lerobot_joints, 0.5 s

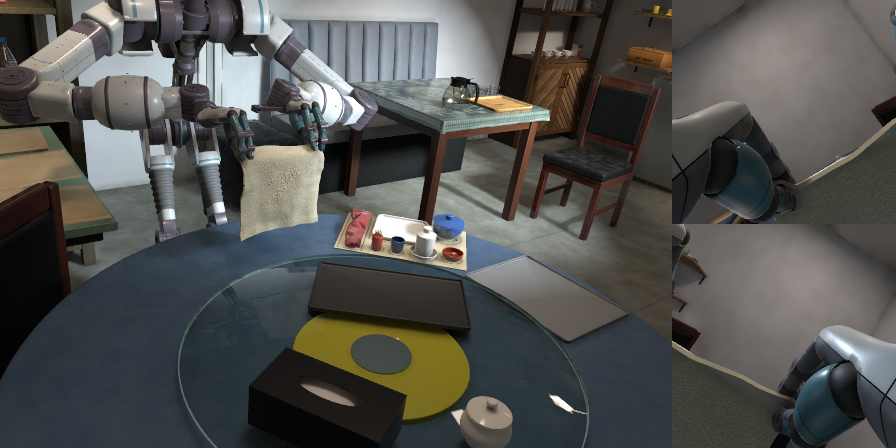R joints 84 49 -77 124 -11 -66 85, 762 -86 304, 70 9 -70, 70 7 71, 0, tips 22 50 152, 29 70 154, 6 68 153. L joints 66 43 -56 126 -15 -73 71, 753 116 311, 72 1 -69, -69 -2 -72, 0, tips 20 -46 154, 27 -64 155, 6 -61 155. Torso joints 482. Base. Camera 2048 -608 794, -76 48 -43, 49 86 9
{"right_j1.pos": 84.1, "right_j2.pos": 48.6, "right_j3.pos": -77.4, "right_j4.pos": 123.7, "right_j5.pos": -11.1, "right_j6.pos": -66.3, "right_j7.pos": 84.7, "right_grip.pos": 0, "right_thumb_x.pos": 22.1, "right_thumb_y.pos": 50.2, "right_thumb_z.pos": 151.8, "right_index_x.pos": 29.4, "right_index_y.pos": 70.2, "right_index_z.pos": 154.2, "right_middle_x.pos": 6.3, "right_middle_y.pos": 67.9, "right_middle_z.pos": 152.8, "left_j1.pos": 65.7, "left_j2.pos": 43.3, "left_j3.pos": -55.9, "left_j4.pos": 125.9, "left_j5.pos": -15.2, "left_j6.pos": -72.8, "left_j7.pos": 70.6, "left_grip.pos": 0, "left_thumb_x.pos": 19.5, "left_thumb_y.pos": -45.6, "left_thumb_z.pos": 154.4, "left_index_x.pos": 27.0, "left_index_y.pos": -63.7, "left_index_z.pos": 155.0, "left_middle_x.pos": 5.9, "left_middle_y.pos": -60.9, "left_middle_z.pos": 154.7, "t1.pos": 482.3, "forward.pos": 0.0, "left.pos": 0.0, "turn_left.pos": 0.0}

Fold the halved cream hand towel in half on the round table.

{"right_j1.pos": 84.2, "right_j2.pos": 48.6, "right_j3.pos": -77.5, "right_j4.pos": 123.8, "right_j5.pos": -11.3, "right_j6.pos": -66.7, "right_j7.pos": 84.2, "right_grip.pos": 0, "right_thumb_x.pos": 23.5, "right_thumb_y.pos": 66.6, "right_thumb_z.pos": 145.7, "right_index_x.pos": 29.3, "right_index_y.pos": 57.9, "right_index_z.pos": 149.8, "right_middle_x.pos": 5.8, "right_middle_y.pos": 65.4, "right_middle_z.pos": 151.9, "left_j1.pos": 65.7, "left_j2.pos": 43.0, "left_j3.pos": -56.1, "left_j4.pos": 125.8, "left_j5.pos": -15.2, "left_j6.pos": -73.4, "left_j7.pos": 70.1, "left_grip.pos": 0, "left_thumb_x.pos": 23.4, "left_thumb_y.pos": -73.2, "left_thumb_z.pos": 144.8, "left_index_x.pos": 28.3, "left_index_y.pos": -46.7, "left_index_z.pos": 148.5, "left_middle_x.pos": 6.6, "left_middle_y.pos": -53.4, "left_middle_z.pos": 151.1, "t1.pos": 482.3, "forward.pos": 0.1, "left.pos": 0.1, "turn_left.pos": 0.0}
